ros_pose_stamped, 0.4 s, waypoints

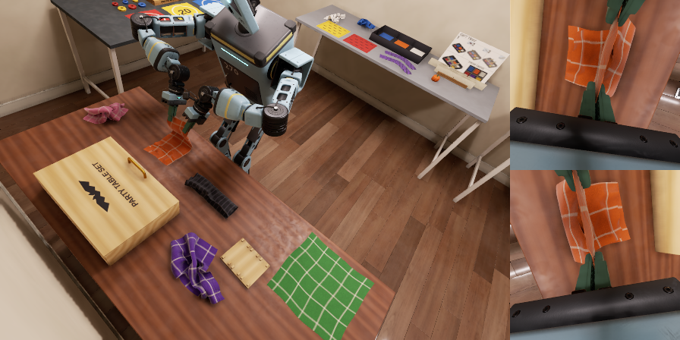R 493 -57 108, 42 20 -89, 90 0 43, 2. L 495 49 115, 42 -22 -88, -90 0 -43, 3. Base. Camera 1099 753 1005, -57 -30 -76, -64 75 19
right_pose: {position: {x: 0.4935, y: -0.0569, z: 0.1079}, orientation: {x: 0.672, y: 0.701, z: 0.223, w: 0.085}}
right_gripper: {position: 0.0023}
left_pose: {position: {x: 0.4954, y: 0.0485, z: 0.1147}, orientation: {x: -0.669, y: 0.702, z: -0.231, w: 0.081}}
left_gripper: {position: 0.0026}
base: {forward: 0.0000, left: 0.0000, turn_left: 0.000}

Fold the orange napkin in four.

right_pose: {position: {x: 0.4747, y: -0.0569, z: 0.1080}, orientation: {x: 0.672, y: 0.701, z: 0.223, w: 0.085}}
right_gripper: {position: 0.0010}
left_pose: {position: {x: 0.4768, y: 0.0487, z: 0.1143}, orientation: {x: -0.669, y: 0.702, z: -0.230, w: 0.080}}
left_gripper: {position: 0.0000}
base: {forward: 0.0177, left: 0.0000, turn_left: 0.000}
